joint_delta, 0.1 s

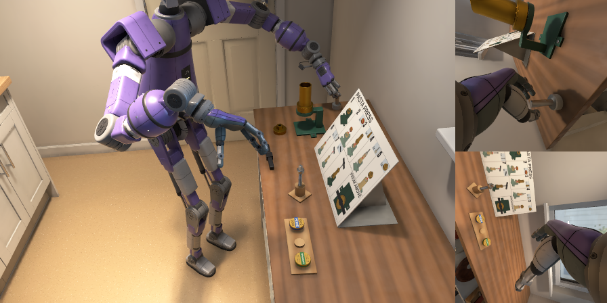R joints 43 54 -7 106 -122 71 129, 537 -369 371, 57 -40 -72, 57 82 0, 96, tips 15 -12 123, 21 106 124, 4 106 125, -13 107 122. L joints 28 72 -47 68 151 -26 -141, 451 515 82, 56 31 -77, -48 88 0, 34, tips 15 -23 124, 24 -72 125, 6 -72 125, -10 -40 66. Torso joints 530. Base. Camera 1013 -1019 1014, -49 62 -61, 82 56 -9

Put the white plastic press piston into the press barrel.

R499500500500500500500500t500500500 L498488509486490494500498t501494499i499502499m500502499r500500500
